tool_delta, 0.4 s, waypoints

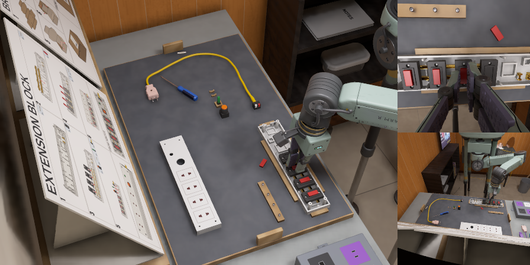R 210 1063 805, -8 99 6, -33 -9 94, 9. Base. Camera 1124, -2 76 65, 100 2 0

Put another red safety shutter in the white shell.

R501501502509495500497 B500500500
